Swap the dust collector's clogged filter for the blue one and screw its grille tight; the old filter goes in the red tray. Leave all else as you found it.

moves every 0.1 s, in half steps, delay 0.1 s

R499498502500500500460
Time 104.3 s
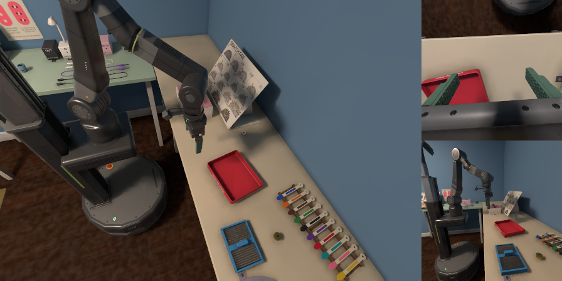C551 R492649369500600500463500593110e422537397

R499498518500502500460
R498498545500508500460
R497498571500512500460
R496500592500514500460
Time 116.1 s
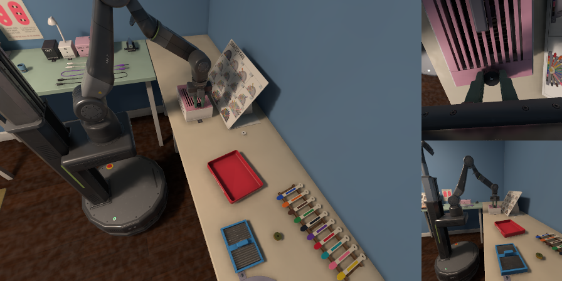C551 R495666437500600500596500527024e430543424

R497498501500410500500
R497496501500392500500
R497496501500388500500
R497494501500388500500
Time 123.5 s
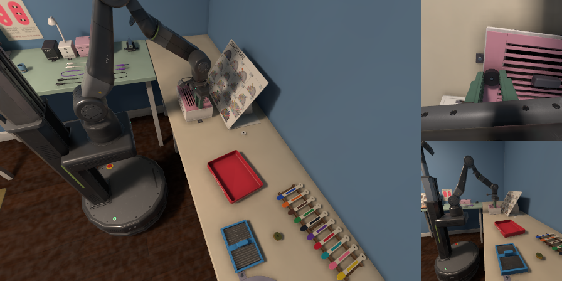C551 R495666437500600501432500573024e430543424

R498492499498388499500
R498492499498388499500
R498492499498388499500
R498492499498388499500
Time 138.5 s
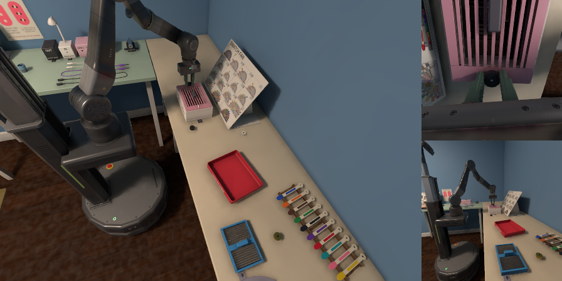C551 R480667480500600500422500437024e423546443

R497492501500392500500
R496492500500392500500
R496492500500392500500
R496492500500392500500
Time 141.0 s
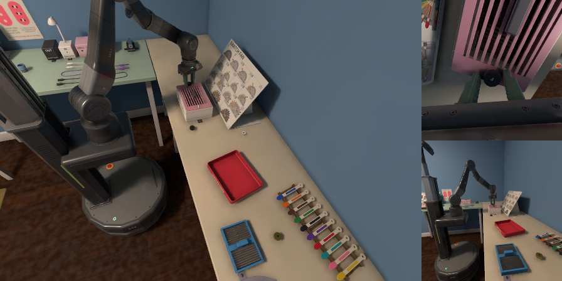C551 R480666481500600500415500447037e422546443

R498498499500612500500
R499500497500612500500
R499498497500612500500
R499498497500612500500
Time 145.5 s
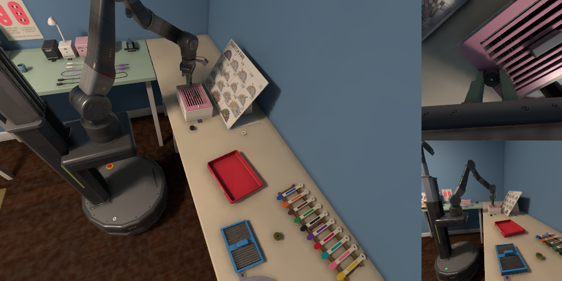C551 R480666481500600500492500400024e422545442

R497492498500396500500
R497492498500436500500
R497492498500478500500
hold
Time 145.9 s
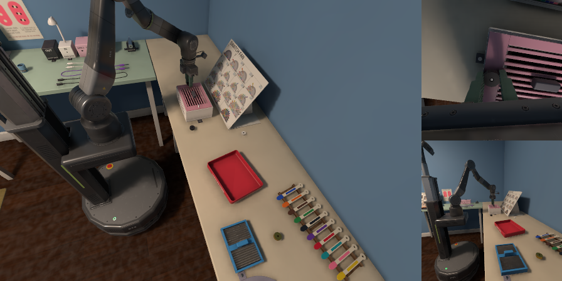C551 R480666481500600500559500419024e422545442

hold
R497492498500500500513
hold
hold
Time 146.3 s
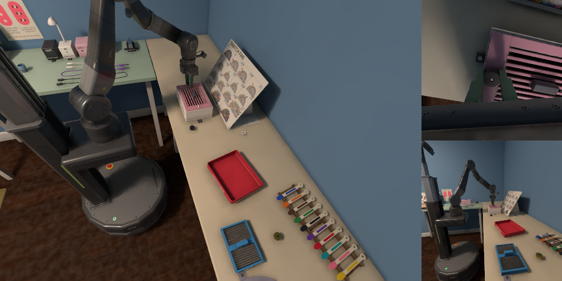C551 R480666481500600500560500420024e422545442

hold
hold
hold
R501500498500510500500
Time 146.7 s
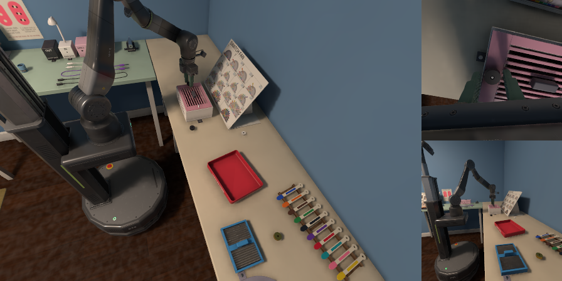C551 R480665481500600500560500420037e422545442

R501502498500550500500
R499502497500590500500
R497502498500608500500
R497502498500610500500
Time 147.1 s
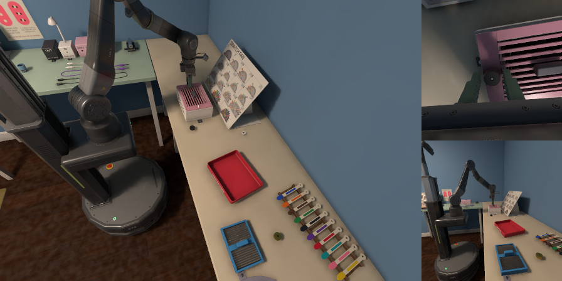C551 R480666481500600500517500401037e422545442

R499500497500610500500
R499498497500612500500
R498498499500612500500
R498498499500612500500
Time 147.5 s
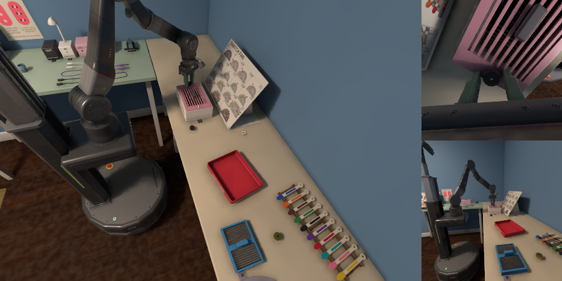C551 R480666481500600500437500423037e422545443

R499500497500612500500
R499500497500612500500
R498498499500612500500
R498498499501610498500
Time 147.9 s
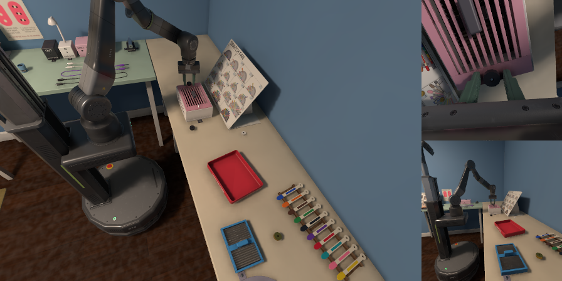C551 R480666481500600500400500498037e423546443

R498498499501610498500
R499498497500612500500
R499498497500612500500
R498498499500612500500
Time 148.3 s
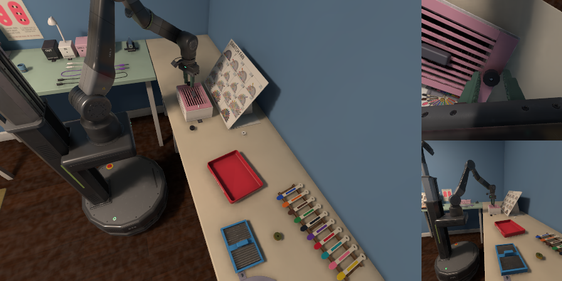C551 R480666481500600500441500581037e422546443

R498498499500612500500
R499498497500612500500
R499498497501610498500
R498498499501610498500
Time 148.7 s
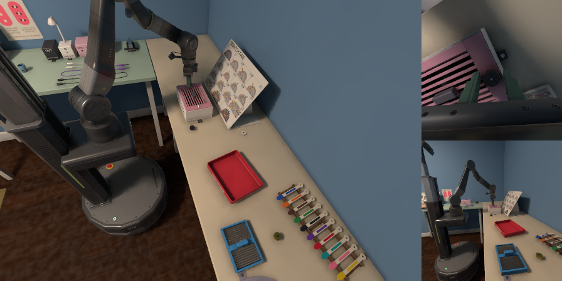C551 R480666481500600499522500598037e422546443

R498498499502612501500
R499498497502604501500
R499500497500564500500
hold
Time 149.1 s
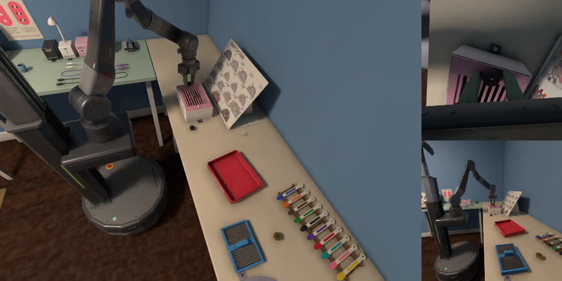C551 R480666481500600500580500560037e423546443

R498498499
R498498499501500498500
hold
R499498497500500500500
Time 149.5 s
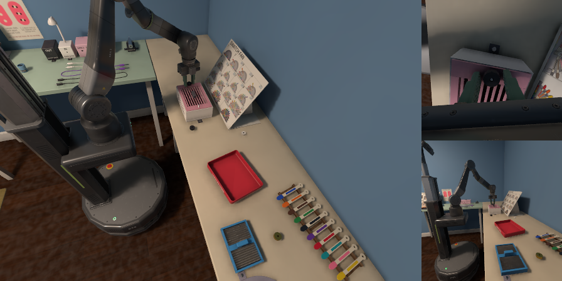C551 R480666481500600500581500559037e422546443

R499498497
R498498499500500500463
hold
hold
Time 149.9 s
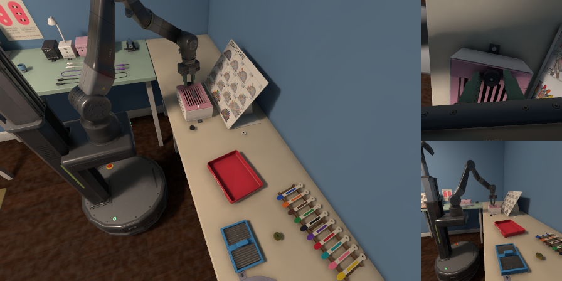C551 R480666481500600500581500559028e422546443

hold
R499498497500492500500
R499498497500452500500
R499496497500410500500
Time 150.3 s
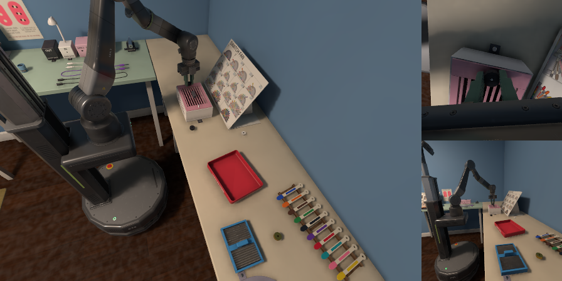C551 R480666481500600500570500571024e422546443

R499496497500392500500
R499494497500390500500
R499494497500388500500
R501492498500388500500
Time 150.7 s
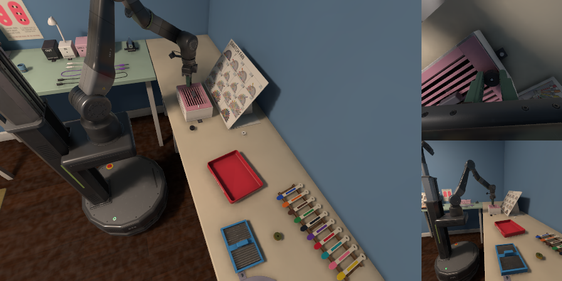C551 R480666481500600500505500600024e422545443

R500492500500388500500
R500492500500388500500
R500492500500388500500
R500492500498388499500
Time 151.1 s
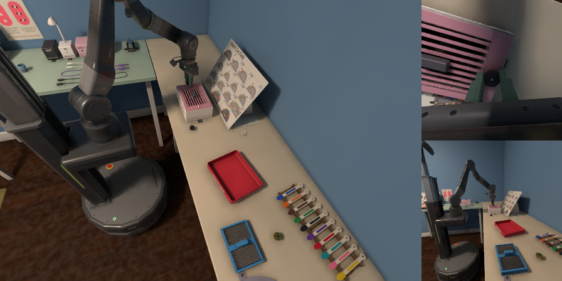C551 R480666481500600500421499561024e422545442

R500492500498388499500
R500492500500388500500
R500492500500388500500
R498492499501390498500
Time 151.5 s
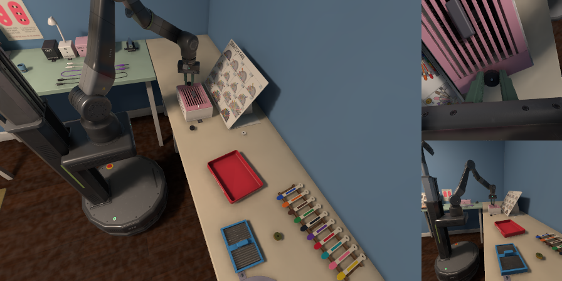C551 R480666481499600500402499480024e422545442

R498492499501390498500
R497492501500388500500
R497492501500388500500
R497492501500388500500
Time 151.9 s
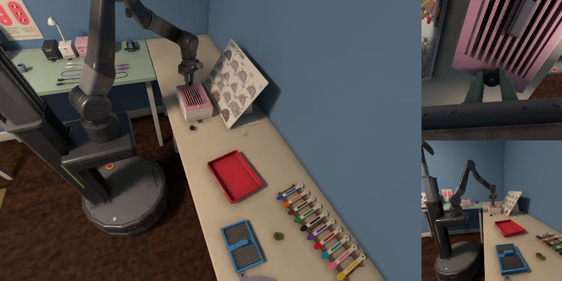C551 R480666481500600499451500413024e422545443

R498492499500388500500
R497492498502388501500
R497492498502388501500
R497492498500396500500
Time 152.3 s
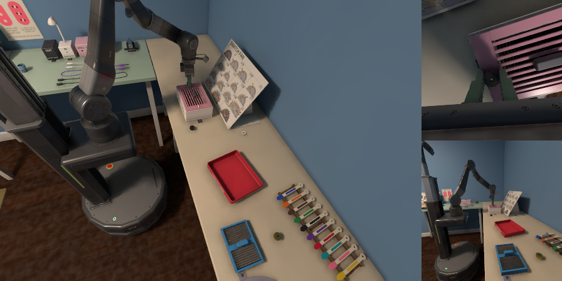C551 R480666481500600500534500406024e422545442

R497492498500436500500
hold
hold
R497492498500500500500
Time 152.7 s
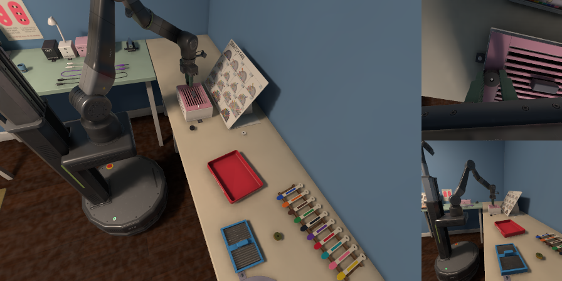C551 R480666481500600500559500419024e422545442

R497492498500500500513
hold
hold
hold
R499500497500508500500
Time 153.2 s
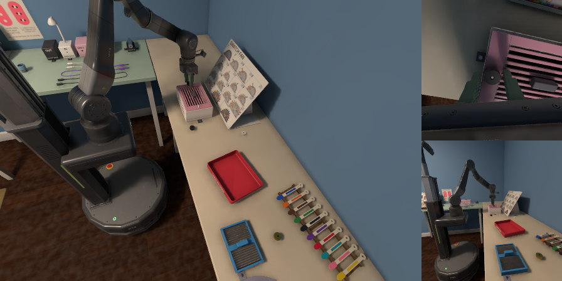C551 R480665481501600500559500419037e422545442

R499502497500548500500
R499502497500590500500
R499502497502608501500
R498502499502612501500
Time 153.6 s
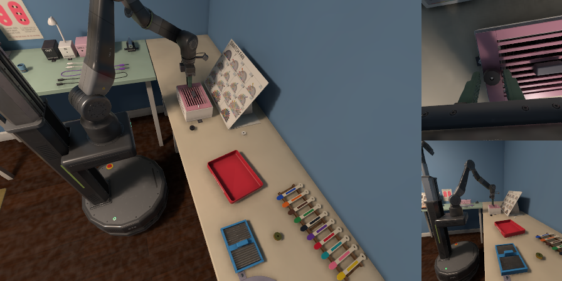C551 R480666481500600500506500400037e422545442

R498502499500612500500
R498500499500610500500
R499498497500610500500
R499498497500612500500
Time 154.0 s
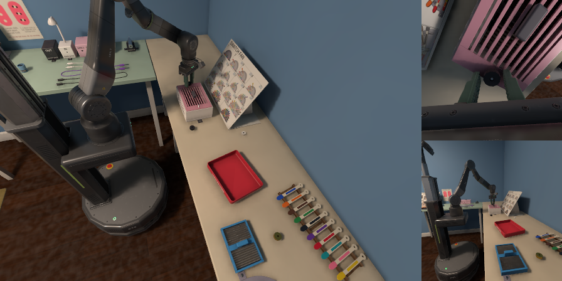C551 R480666481500600500429500430037e422545442

R498498499500612500500
R498498499500612500500
R498498499500612500500
R499498497500612500500
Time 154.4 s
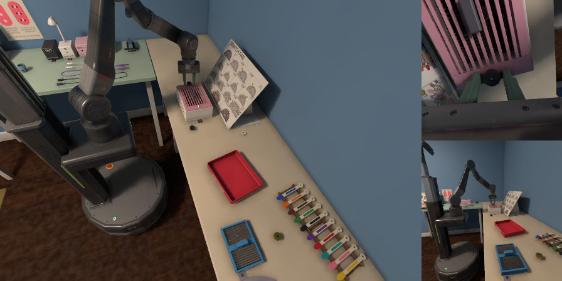C551 R480666481500600500400500508037e422545443

R499498497500610500500
R498498499500610500500
R498498499500612500500
R498498499500612500500
